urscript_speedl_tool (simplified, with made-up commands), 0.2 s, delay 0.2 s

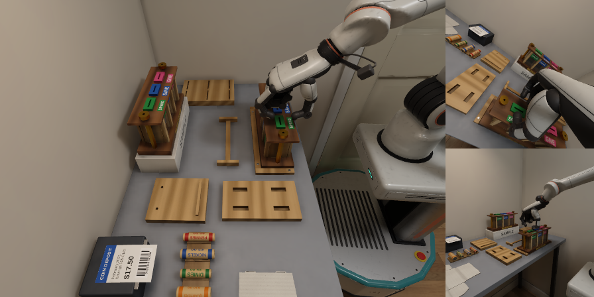R 154 461 536, -3 100 0, -100 -3 6, 26, tips 23 33 154, 24 99 156, 9 61 105, -14 58 92, -31 57 83. Base. Camera 620, -2 73 68, 100 3 0

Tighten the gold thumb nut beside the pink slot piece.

speedl(in_tool([-0.099, -0.005, -0.004, 0.00, 0.02, -0.51]), a=5)
rq_move(207)
set_thumb([0.000, 0.000, 0.000])
set_index([0.000, 0.000, 0.000])
set_middle([0.000, 0.000, 0.000])
set_ring([0.000, -0.001, 0.005])
set_little([-0.002, -0.004, 0.005])
set_base([0.000, 0.000, 0.00])
